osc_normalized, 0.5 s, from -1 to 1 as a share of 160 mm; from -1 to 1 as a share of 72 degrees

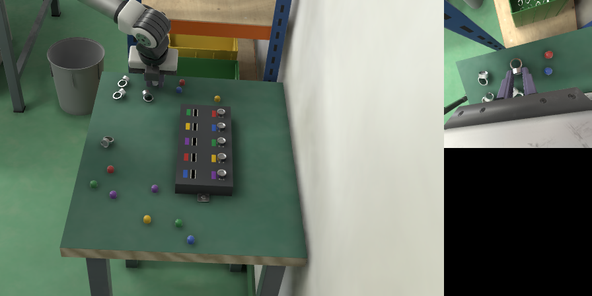R 731 212 823, 8 37 -93, 98 -22 0, 19. Camera 577 -927 1701, 21 69 -69, 97 -22 8

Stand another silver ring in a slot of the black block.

[0.098, -0.141, 0.265, -0.161, 0.009, 0.208, 0.67]
